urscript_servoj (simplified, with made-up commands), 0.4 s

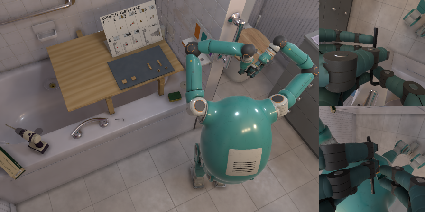R joints 101 77 -24 121 -31 88 -39, 291 -107 1082, -41 60 -68, 40 -55 -73, 24, tips 0 -21 146, 12 20 147, -12 20 147. L joints 144 37 -51 111 -70 99 -117, 315 -79 1083, 20 -25 -95, -60 74 -32, 1, tips 0 10 145, 12 -8 146, -12 -9 146. Torso joints 339. Base. Camera -680 500 2329, 52 -4 -85, -5 -100 2
right: servoj([1.7629, 1.3397, -0.4149, 2.1060, -0.5341, 1.5281, -0.6872])
right: rq_move(207)
right: set_thumb([0.000, -0.021, 0.146])
right: set_index([0.012, 0.020, 0.147])
right: set_middle([-0.012, 0.020, 0.147])
left: servoj([2.5146, 0.6404, -0.8847, 1.9369, -1.2250, 1.7265, -2.0342])
left: rq_move(254)
left: set_thumb([0.000, 0.010, 0.145])
left: set_index([0.012, -0.008, 0.146])
left: set_middle([-0.012, -0.009, 0.146])
set_torso([0.339])
set_base([0.000, 0.000, 0.0000])

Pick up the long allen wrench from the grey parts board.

right: servoj([1.7561, 1.3364, -0.4080, 2.1108, -0.5364, 1.5271, -0.6828])
right: rq_move(208)
left: rq_move(255)
left: set_thumb([0.000, -0.003, 0.140])
left: set_index([0.012, 0.002, 0.142])
left: set_middle([-0.012, -0.001, 0.142])
